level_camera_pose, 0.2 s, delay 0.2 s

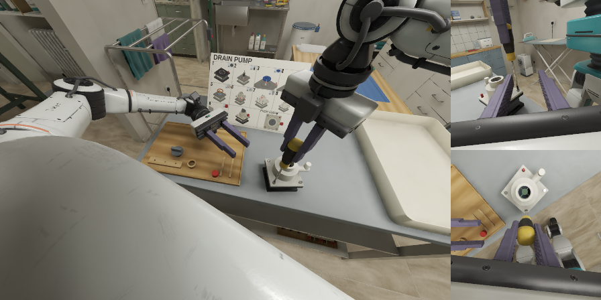R 161 290 220, 0 100 0, 55 0 -83, 29. L 42 363 288, 68 5 -73, -74 0 -68, 50. Base. Head 32 52. Camera 527, 0 79 61, 100 0 0
R540573305500600500555500417029 L511591322568505427426500432050 B500500500 E500500

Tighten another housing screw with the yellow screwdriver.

R540573305500600500600500498019
